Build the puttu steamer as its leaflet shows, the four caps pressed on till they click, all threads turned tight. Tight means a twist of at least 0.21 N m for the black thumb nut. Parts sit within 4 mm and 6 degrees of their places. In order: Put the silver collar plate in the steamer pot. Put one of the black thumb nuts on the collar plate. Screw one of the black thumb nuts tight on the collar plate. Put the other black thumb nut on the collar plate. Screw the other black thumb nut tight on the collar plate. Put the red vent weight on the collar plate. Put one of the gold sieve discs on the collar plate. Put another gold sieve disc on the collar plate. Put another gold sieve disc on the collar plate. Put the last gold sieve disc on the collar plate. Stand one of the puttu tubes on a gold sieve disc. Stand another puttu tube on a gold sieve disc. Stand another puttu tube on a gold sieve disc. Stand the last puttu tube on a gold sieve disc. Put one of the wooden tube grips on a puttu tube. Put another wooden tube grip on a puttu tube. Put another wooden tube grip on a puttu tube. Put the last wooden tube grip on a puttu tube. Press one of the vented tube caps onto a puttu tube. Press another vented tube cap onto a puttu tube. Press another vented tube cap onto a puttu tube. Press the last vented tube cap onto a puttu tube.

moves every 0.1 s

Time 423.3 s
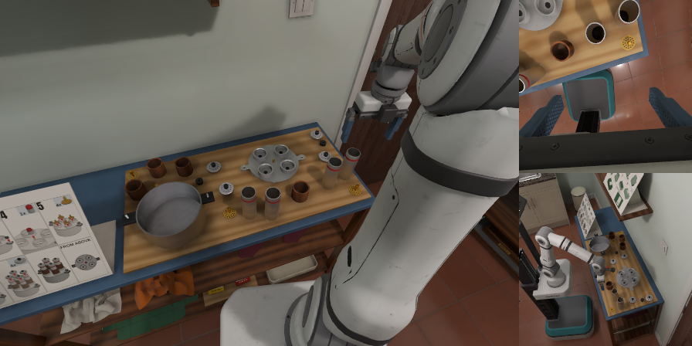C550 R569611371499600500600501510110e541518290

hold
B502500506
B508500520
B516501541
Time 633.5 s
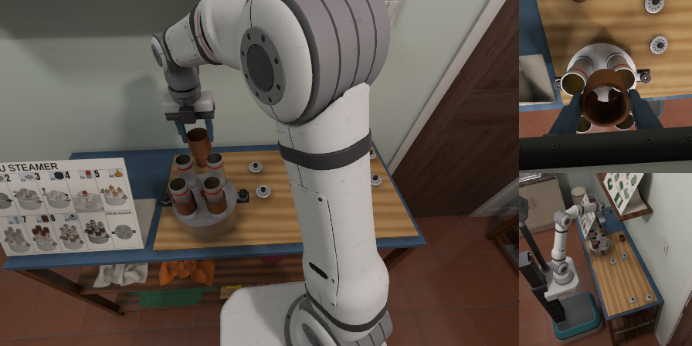C550 R455612371500600499600500506058e508524302

R461506505
R476512504
R490510502
hold
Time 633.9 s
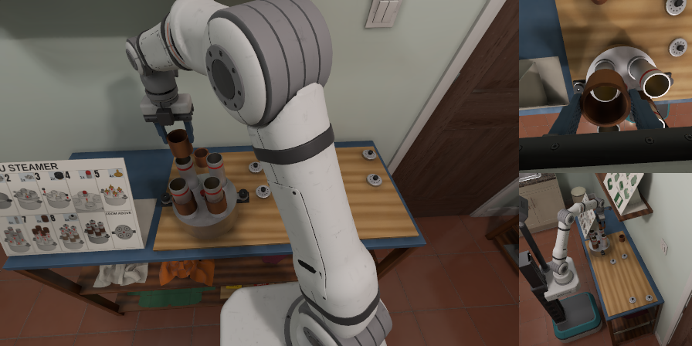C550 R443616373500600499600500506058e500529306

hold
hold
hold
R500504492
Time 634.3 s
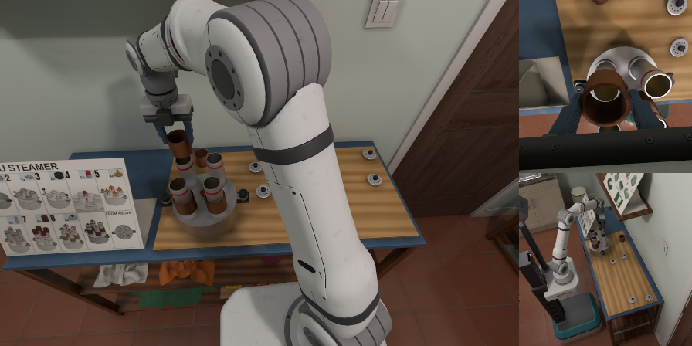C550 R443616373500600499600500506058e501529306

R500509486
R500510488
R501508495
R501509500
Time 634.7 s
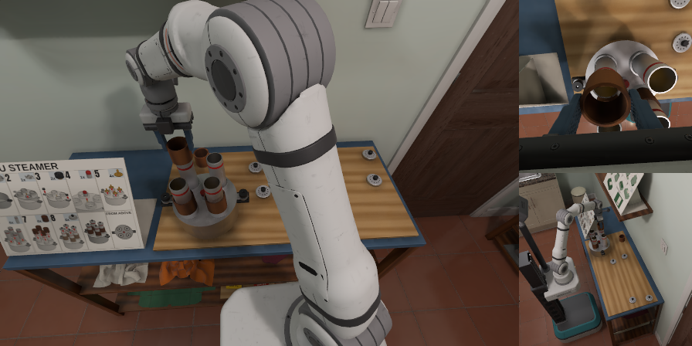C550 R444619369500600499600500506058e501528305

R500511500
R499516500
R500522500
R500529500
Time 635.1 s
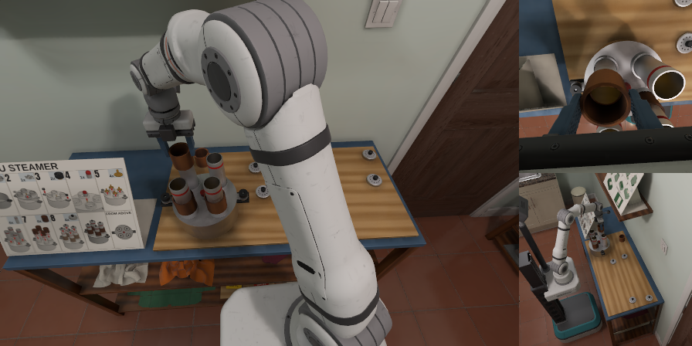C550 R443624369500600499600500506058e499529307

R500534499
R500539499
R500540500
R500533500
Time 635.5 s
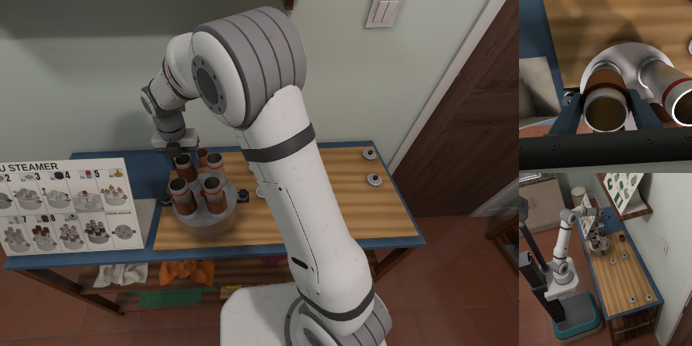C550 R443640369500600499600500506058e495533311

R500523500
R500515499
R501511499
R500507500
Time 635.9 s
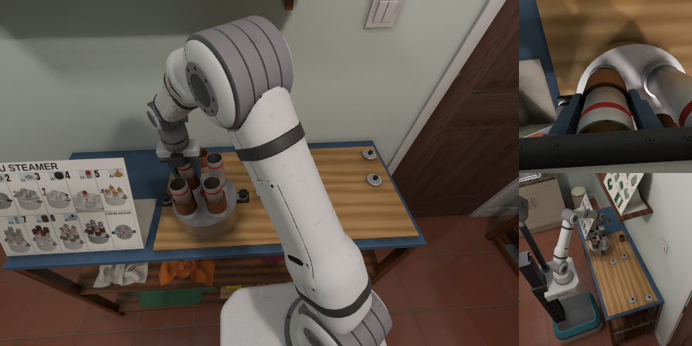C550 R444648369500600499600500506058e493535313

hold
hold
R500501500500500500514
hold
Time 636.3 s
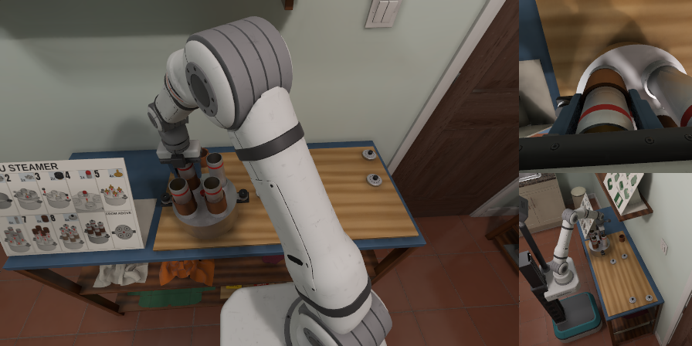C550 R443648369500600499600500506058e493535314

hold
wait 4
R500500500
hold
hold
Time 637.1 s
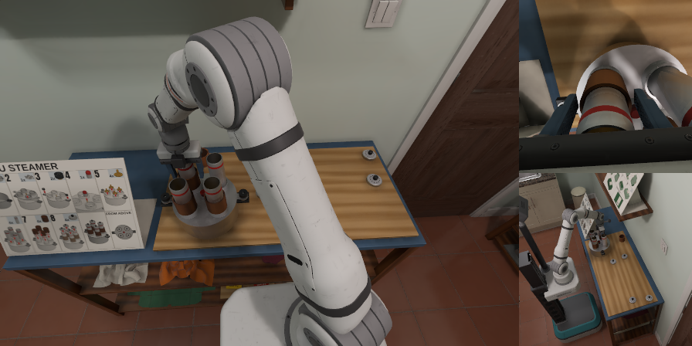C550 R444649369500600499600500506072e493536314

R500484503
R500470509
R499471526
R498487543500500500509
